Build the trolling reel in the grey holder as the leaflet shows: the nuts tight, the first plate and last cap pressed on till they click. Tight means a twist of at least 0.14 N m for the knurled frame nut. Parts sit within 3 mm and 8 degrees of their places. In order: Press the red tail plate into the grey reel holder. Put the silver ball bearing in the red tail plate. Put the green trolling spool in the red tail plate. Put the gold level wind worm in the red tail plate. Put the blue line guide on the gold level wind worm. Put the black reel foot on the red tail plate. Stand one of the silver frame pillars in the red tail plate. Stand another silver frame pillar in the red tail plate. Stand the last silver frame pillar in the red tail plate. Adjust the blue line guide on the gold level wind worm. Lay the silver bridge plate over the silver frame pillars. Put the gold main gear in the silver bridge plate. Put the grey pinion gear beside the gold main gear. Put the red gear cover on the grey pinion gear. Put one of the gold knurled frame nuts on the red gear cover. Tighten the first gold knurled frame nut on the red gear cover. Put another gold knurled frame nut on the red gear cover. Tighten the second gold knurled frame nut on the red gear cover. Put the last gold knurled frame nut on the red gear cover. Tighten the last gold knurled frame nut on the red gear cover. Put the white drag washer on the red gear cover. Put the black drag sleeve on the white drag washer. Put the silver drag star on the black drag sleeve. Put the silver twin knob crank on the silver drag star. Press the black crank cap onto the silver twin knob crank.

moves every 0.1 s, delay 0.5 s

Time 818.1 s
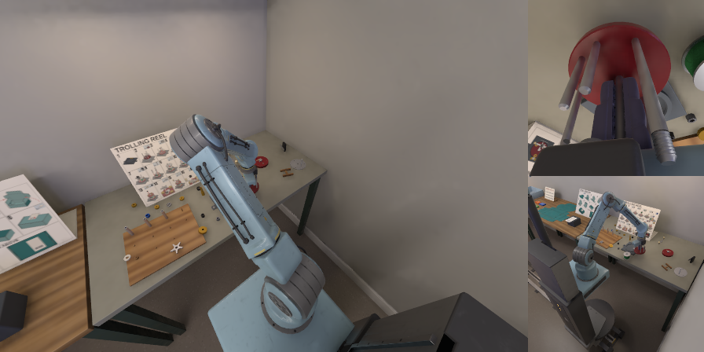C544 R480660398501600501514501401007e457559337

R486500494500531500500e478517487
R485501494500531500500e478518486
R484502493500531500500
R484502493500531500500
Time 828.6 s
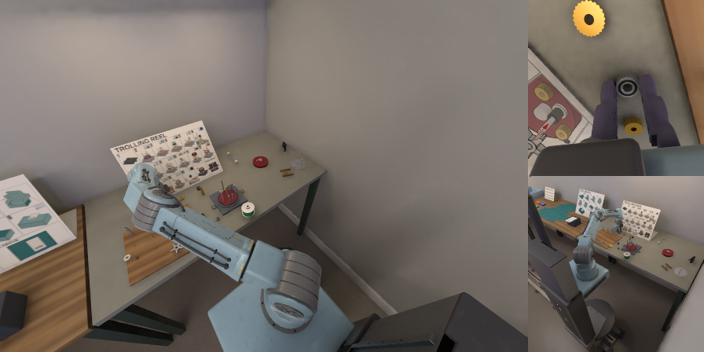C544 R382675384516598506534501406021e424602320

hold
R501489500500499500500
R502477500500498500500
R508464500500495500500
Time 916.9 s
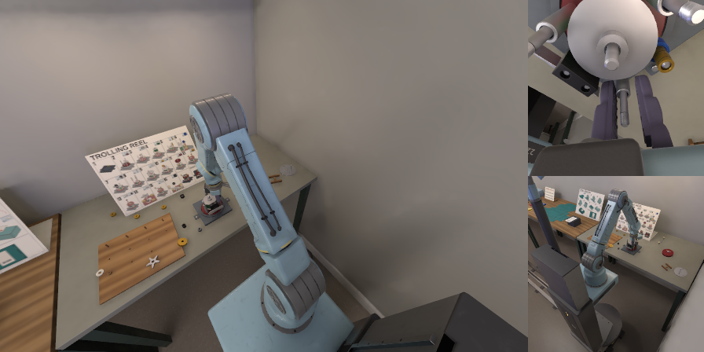C544 R448660375499600500487500599018e476543334

R494495510500477499500
R493501513500471500500
R494506513500467500500
R496509511500467500500
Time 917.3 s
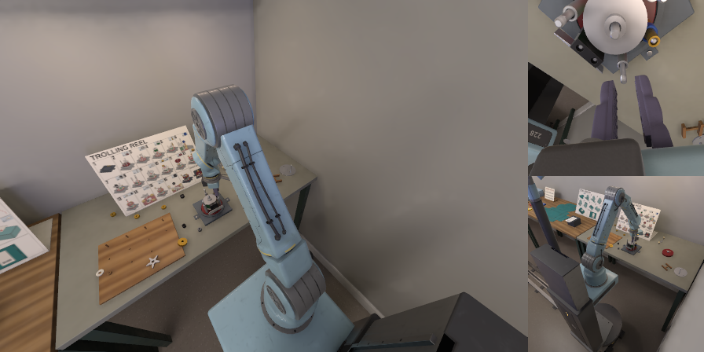C544 R447648375499600501484499599018e480537329

R497512509500467500500
R498514507500468500500
R498514504500472500500
R499512503500478500500
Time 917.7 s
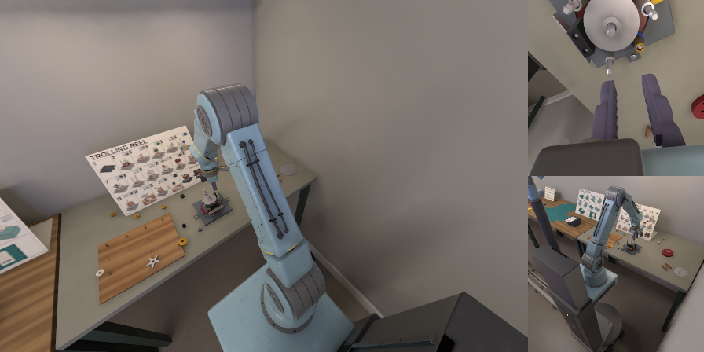C544 R445646380500600500450500586024e482540334

R500510502500485500500
R500506501501491501500
R500503500
hold
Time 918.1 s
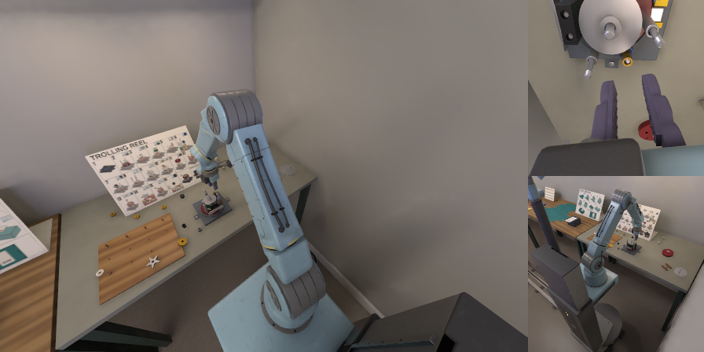C544 R444651383500600500415500552024e483544341

hold
hold
R500504499
R500508499500501499500
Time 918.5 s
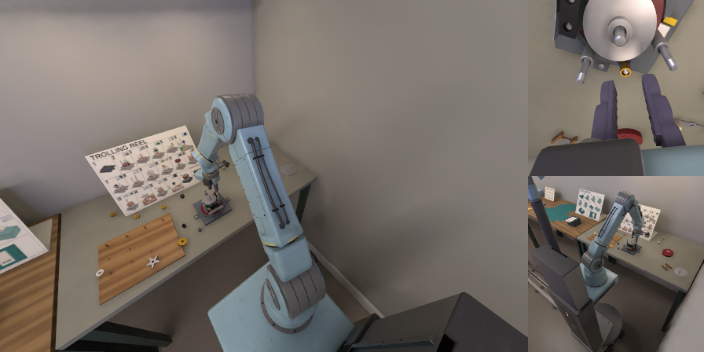C544 R444655384500600501406499534024e484546343

R500513500
R500515500
R500516500
R500515500
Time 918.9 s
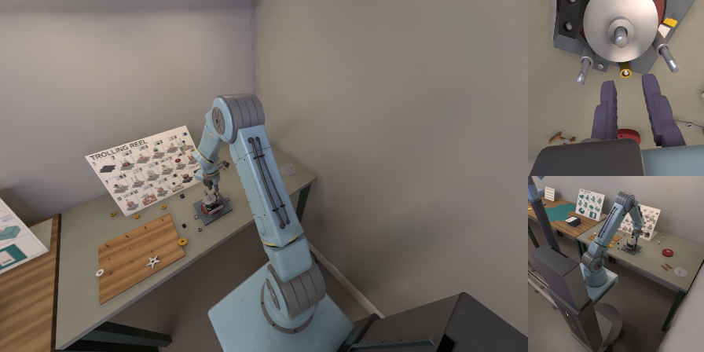C544 R444656384500600501406499534024e484546343

R500511500
R500507500
R499503500e496502500
R498501501e497501499
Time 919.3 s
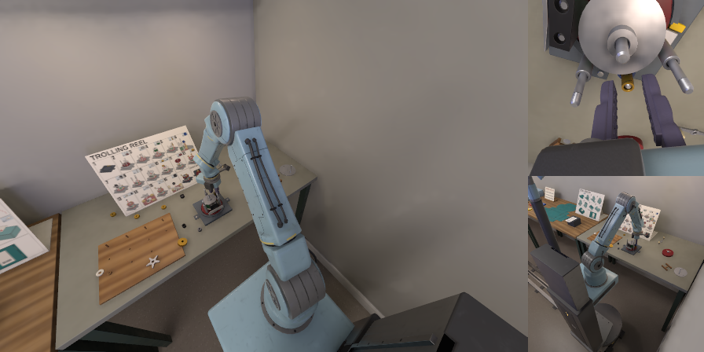C544 R444662384501600501406500535024e482550346

Re499500500
hold
hold
R500500500500500500476
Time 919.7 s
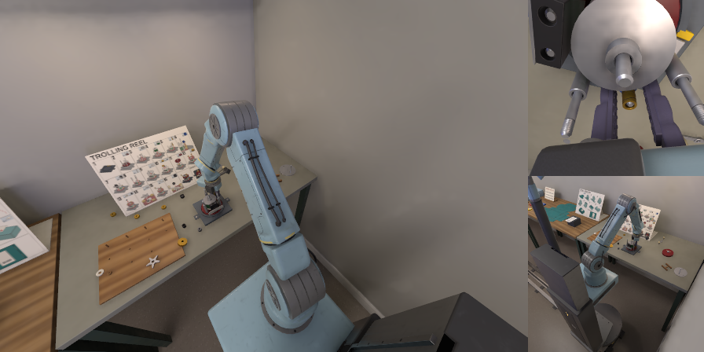C544 R444665384501600501406500535024e480552347

hold
hold
hold
hold
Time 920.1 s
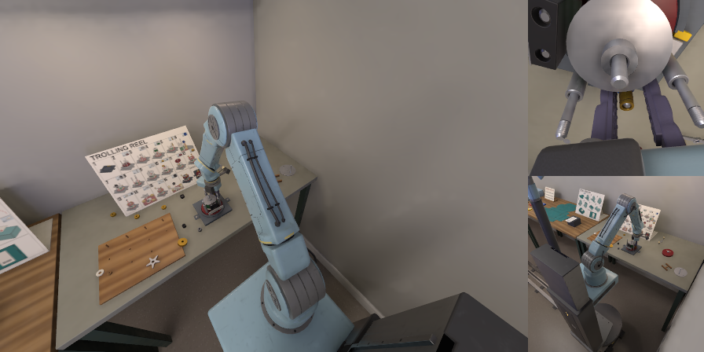C544 R443665384501600501406500535024e480552347

hold
hold
hold
R500500500500503500500
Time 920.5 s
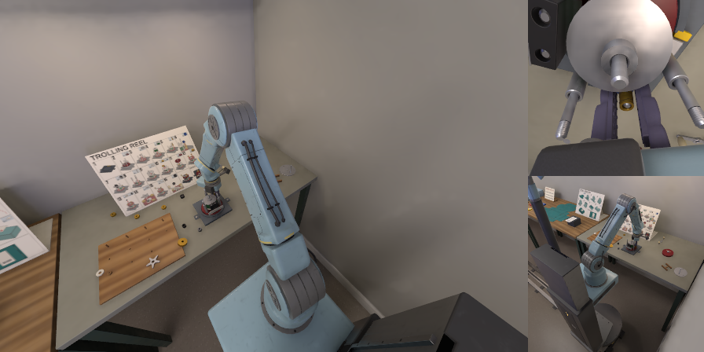C544 R443665384501600501406500535016e480552347

R500500499500507500500
R500500499500508500500
R500500499500507500500
hold
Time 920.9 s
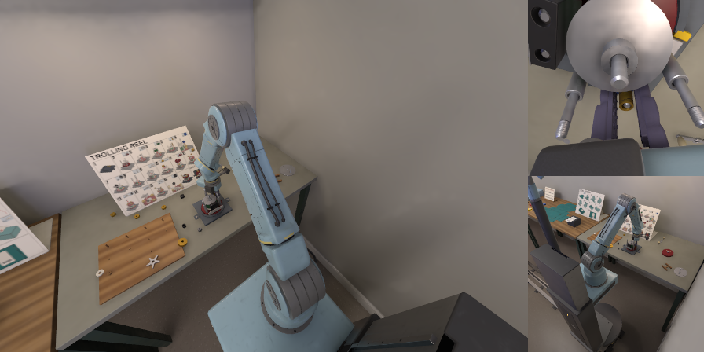C544 R443665384501600501406500535016e480552347

R500500500
hold
hold
R500500500500500500510
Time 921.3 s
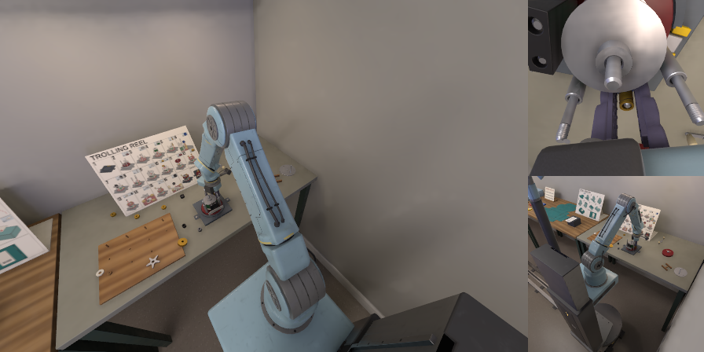C544 R443665384500600501410500545016e479551346

R500500500500500500507
hold
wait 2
R501499500
R502492499
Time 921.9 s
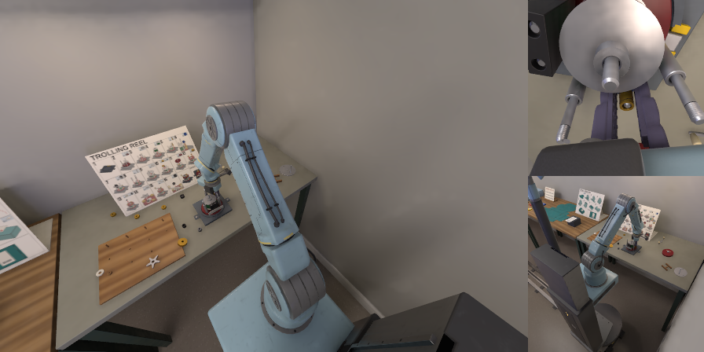C544 R443665384501600501411500545021e479551346

R501481499
R501474500500501500500
R503474502500502500500
R513478507499504500500
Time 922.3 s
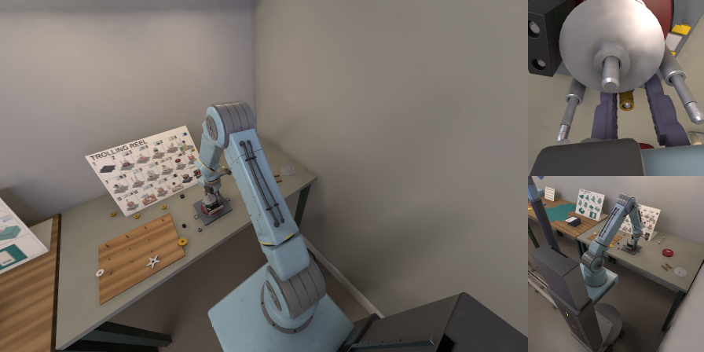C544 R444665384501600501411500545023e479551346

R526483514499508500500
R537487520500511500500
R542491523500514500500
R544493524500516500495e519497503
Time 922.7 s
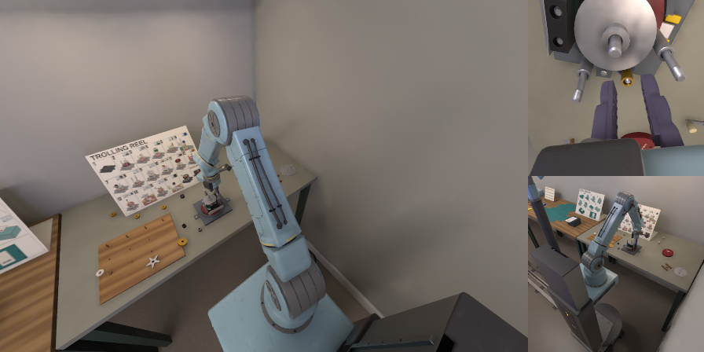C544 R444656384500600501411500546023e482546342

R545495525500517500500e517498504
R543496523500517500500
R544498524500518500500
R542500524500518500500
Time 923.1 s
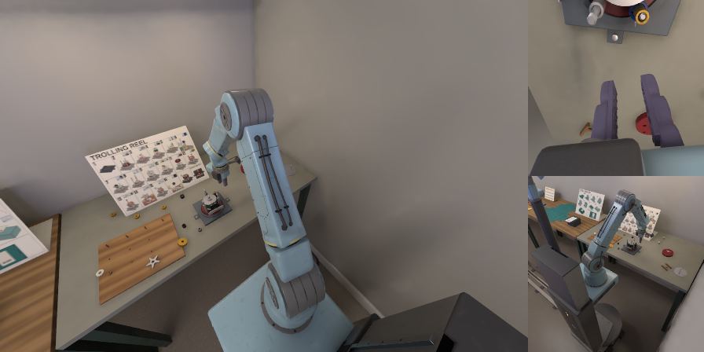C544 R459650392500600500420500560023e492543342

R542500524500519500500
R542500524500519500500
R543501524500520499500
R542503524500519499500
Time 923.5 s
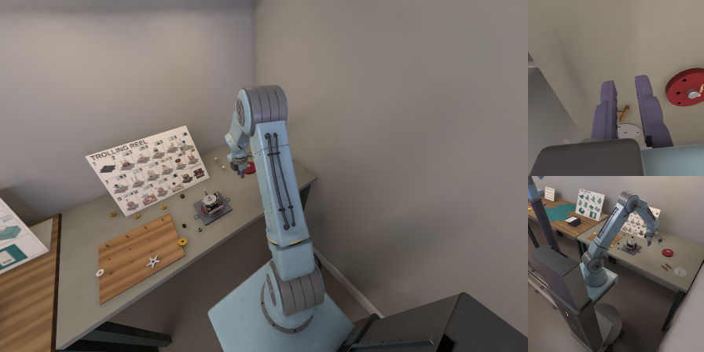C544 R478648402500600500438500579018e499543345

R542503524500519500500
R542504523501518500500
R543505524501518500500
R543507525500517500500
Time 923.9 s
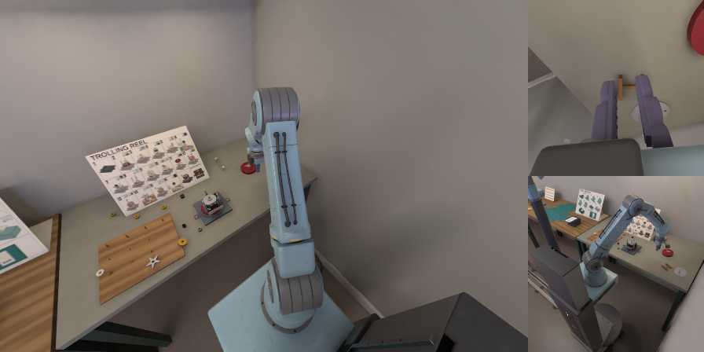C544 R497648412500600500463500593018e506546350

R545509526500517500500
R542512524500515500500
R537514521500512500500
R530515517500510499500
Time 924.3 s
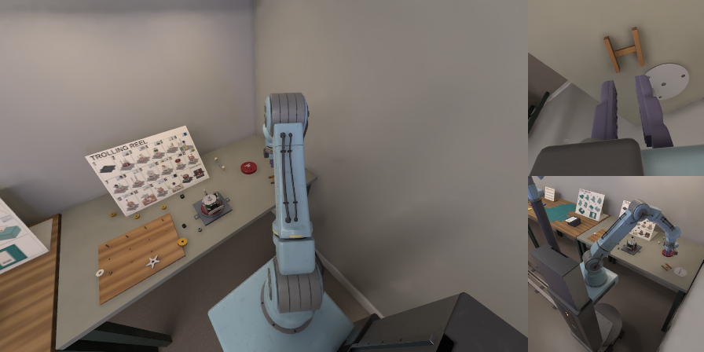C544 R515650422500600501490499600018e514551356

R519514511500507500500
R509510506501503500500
hold
hold
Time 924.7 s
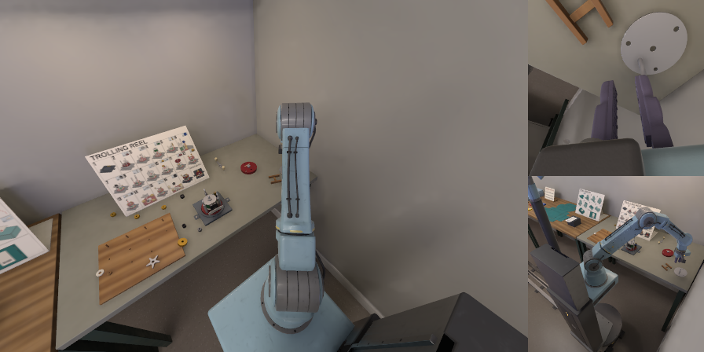C544 R533654432500600500513500599018e522561364

hold
hold
R499505500
R499510500500501500500
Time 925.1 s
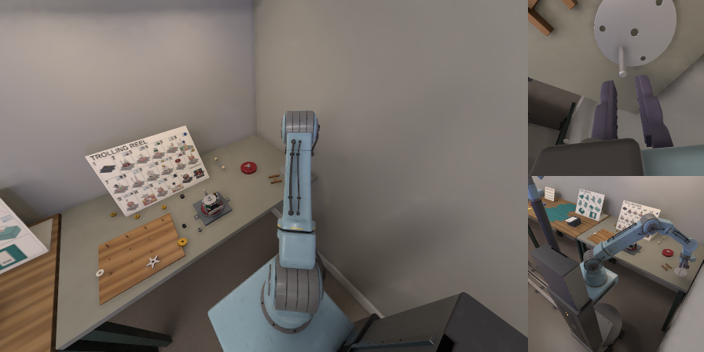C544 R539659435501600500519500598018e525566367

R499516501
R500519501e497511506
R500518500
R499515499
R500510500
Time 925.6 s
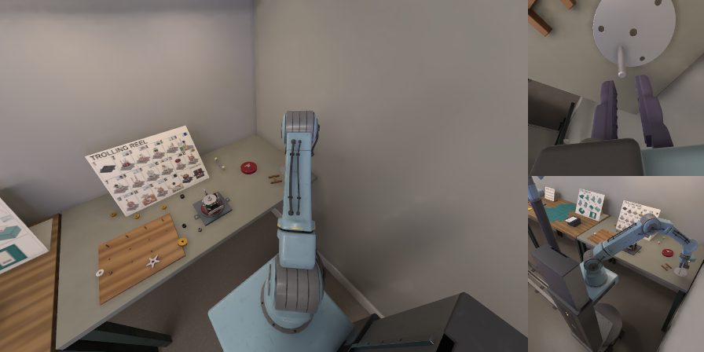C544 R538660435501600501519499598018e524567367

R500507500
R500504501
R500501502
hold
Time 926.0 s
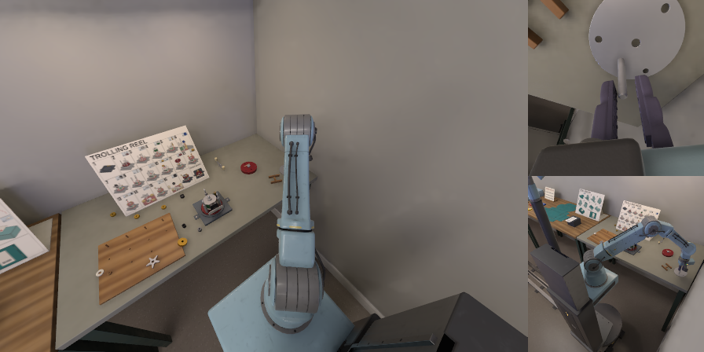C544 R538667435501600500520499598018e524571369

hold
R500500500500500500482
hold
hold
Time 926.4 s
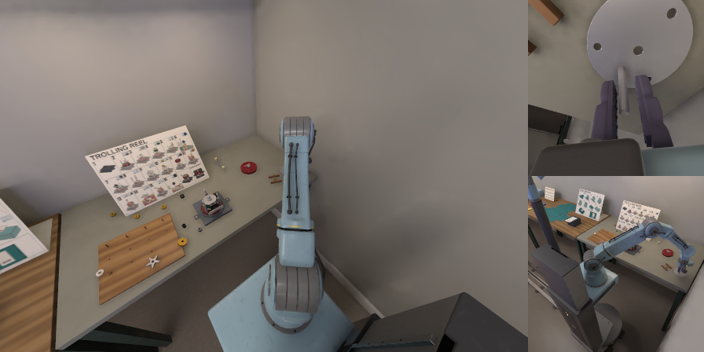C544 R538670436501600500520499598018e524572370

hold
hold
hold
hold
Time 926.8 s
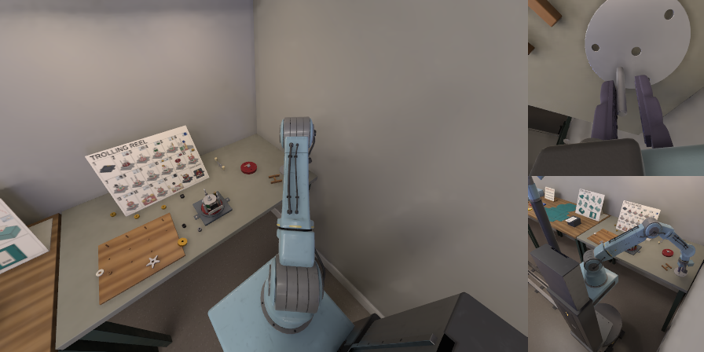C544 R538670436501600500520499598010e524572370

hold
R500488500
R498475498
R491464493500499500500
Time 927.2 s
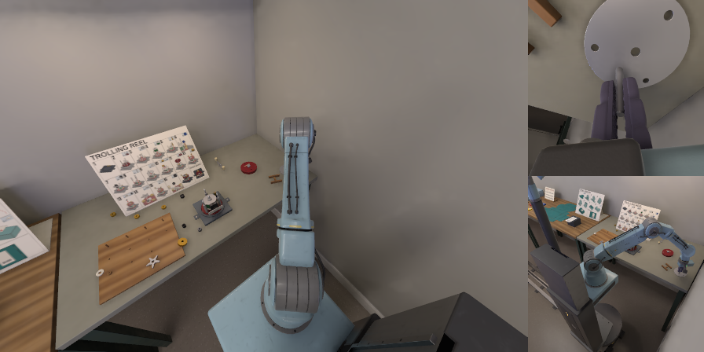C544 R538670436501600500520499598007e524572370

R482460487
R472461481500499500500
R466467476500498500500
R462473474
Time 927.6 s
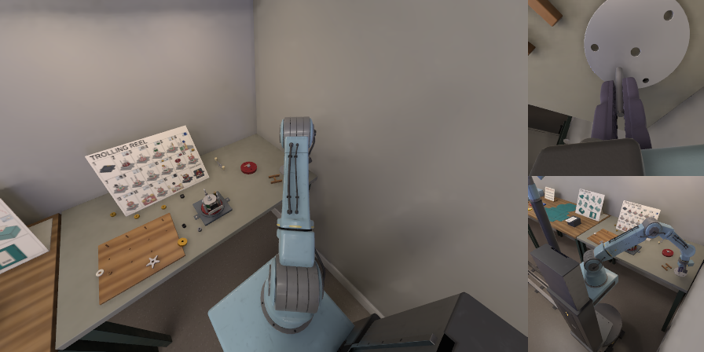C544 R538667436501600500520499598007e524569368

R461477473499499500500
R458480471499498500500
R458483470500498500500
R457485470500498500500
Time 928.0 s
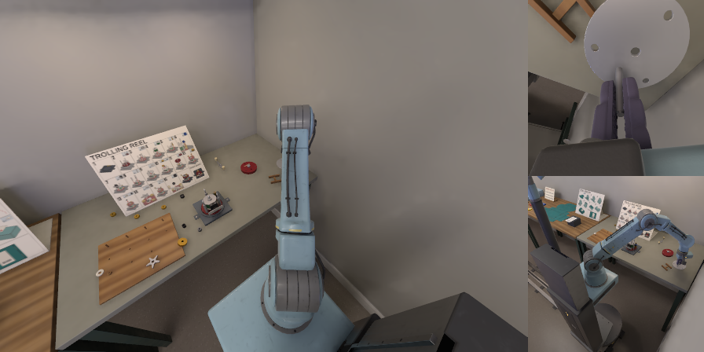C544 R529650429501600501518499598007e517555359

R456487470
R457490470500498500500e479485476
R457491470e480486476
R456492469500498500500e482488477
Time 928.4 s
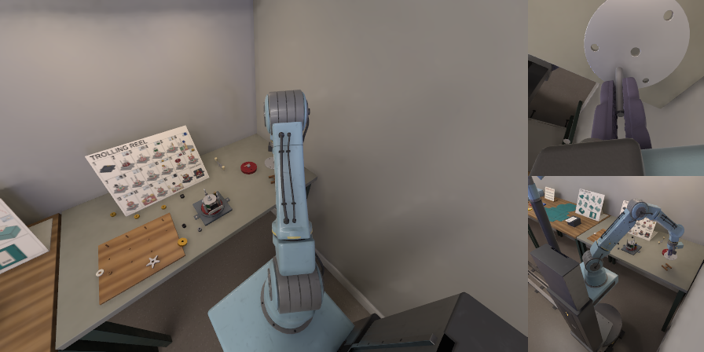C544 R512641417501600500516500599007e508544348

R456493469e483490479
R455495469499498501500e483492480
R456496470500498501500e484493481
R456498469500498500500
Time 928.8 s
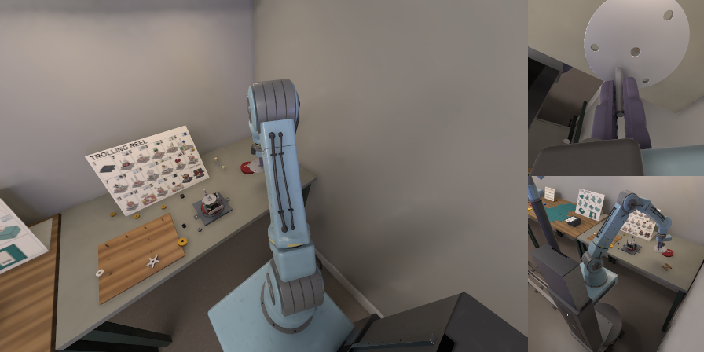C544 R493636405501600501513499599007e499537337

R456499469
R456503469500499500500
R456505470500498500500
R461509472
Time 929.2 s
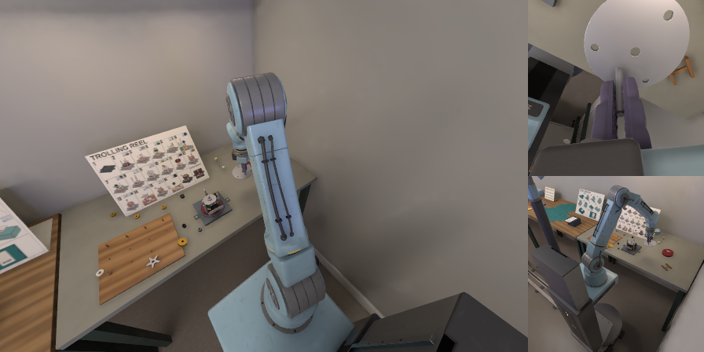C544 R473633391500600500511500599007e492533328

R468513477
R478514485
R488512492500499501500
R496507497
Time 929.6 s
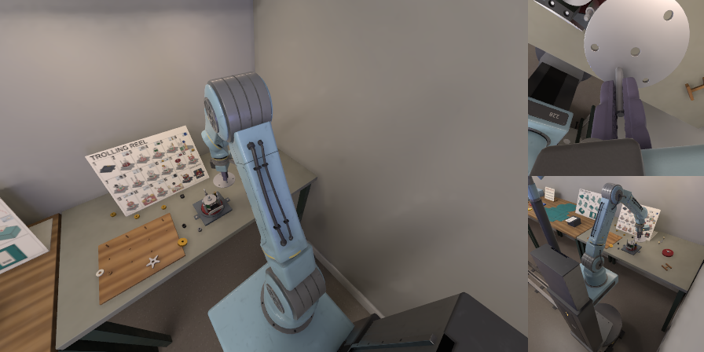C544 R454634378500600501509499600007e484532322

R499502500500500500500
R500500501
hold
R501500500
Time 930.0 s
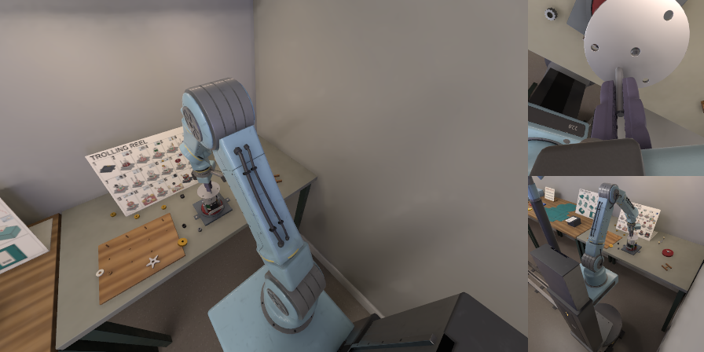C544 R442639370500600501507499600007e478534321

R501503500
R500506500
R500508500
R500507500
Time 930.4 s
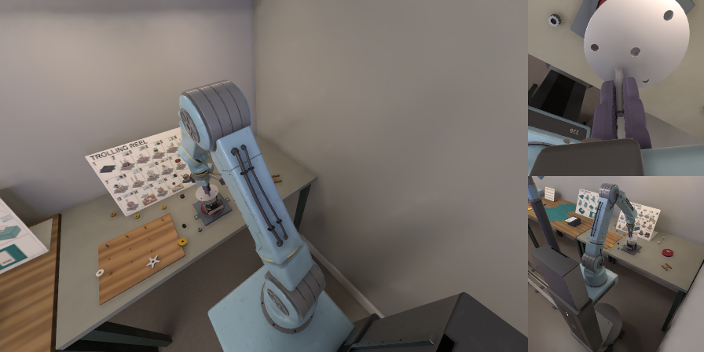C544 R441641369500600500507500600007e478535322

R500504500
hold
hold
R500505500
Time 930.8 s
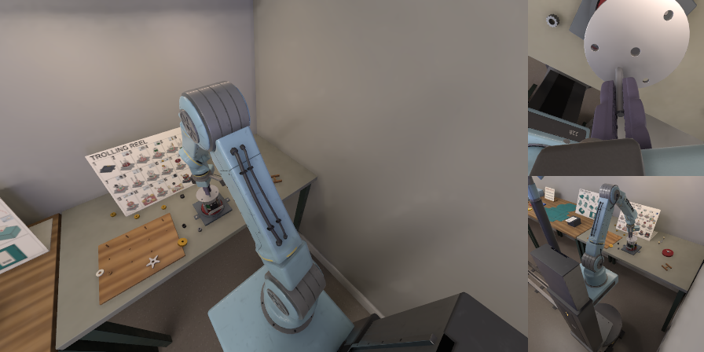C544 R441643369500600501507499600007e477536323

R500509500
R500511500
R500511500
R500509500
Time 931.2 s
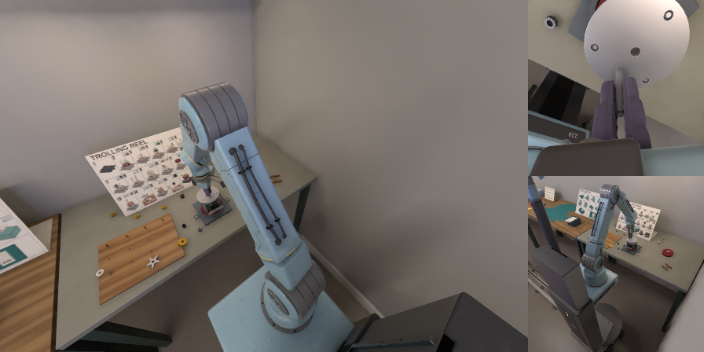C544 R441644369500600501507499600007e477536323

R500506500
hold
hold
hold
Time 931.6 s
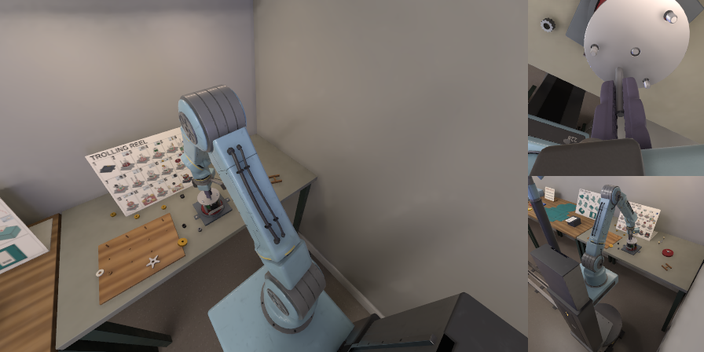C544 R441648369500600501507499600007e475538325

R500500500500500500510
R500500500500500500507
hold
hold
hold
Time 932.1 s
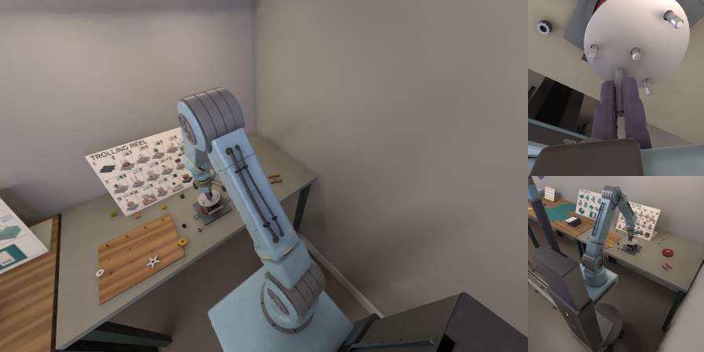C544 R441650369500600501507499600007e474539326

R500499498
R500493498
R500483499
R500474500
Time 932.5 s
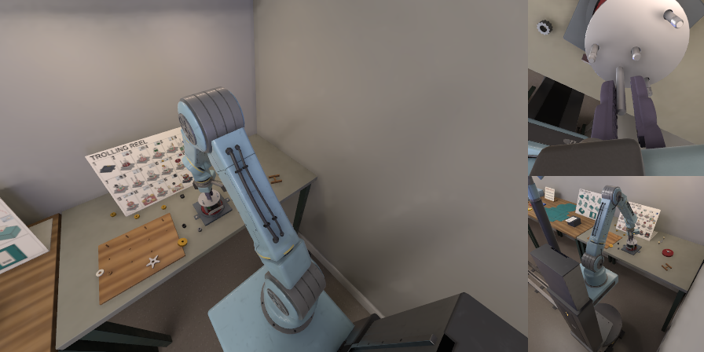C544 R441650369500600501507499600014e474539326

R500469500
R497470494499498502500
R492475485500495504500
R486484474500492506500
R480494465499490508500
